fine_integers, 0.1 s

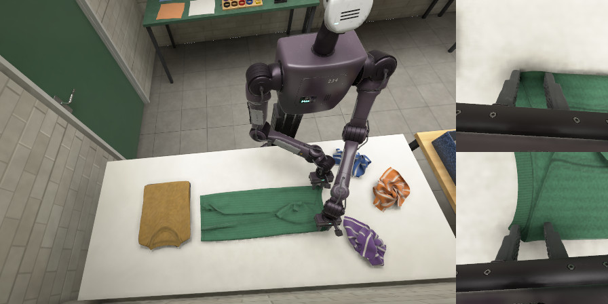R 368 84 819, 27 0 -96, -1 -100 -1, 33. L 583 58 818, 29 0 -96, -1 -100 0, 33. Base. Camera 702 -338 2014, -45 -4 -89, 7 99 -9
36778,8411,81922,-31070,96,-4298,3269,58327,5755,81849,31040,-138,4627,3345,0,0,0

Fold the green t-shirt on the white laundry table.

36742,8401,81647,-31068,95,-4290,3263,58278,5762,81544,31051,-144,4605,3342,-4,-21,-1
